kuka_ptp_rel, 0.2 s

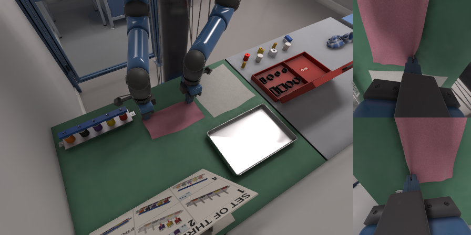R joints 11 0 88 0 -88 -111, 429 -280 859, 0 0 -100, 98 18 0, 2. L joints -43 12 72 0 -85 -37, 393 -76 858, 0 0 -100, -98 -17 0, 2. Torso joints 831. Base. Camera 869 -288 1530, -50 16 -85, 28 96 2

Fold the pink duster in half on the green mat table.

R: PTP_REL {A1 1.36, A2 -2.81, A3 3.51, A4 0.01, A5 -0.72, A6 -1.36}
R: GRIP(1.3)
L: PTP_REL {A1 -2.18, A2 -2.03, A3 3.24, A4 0.00, A5 -1.22, A6 2.19}
L: GRIP(3.0)
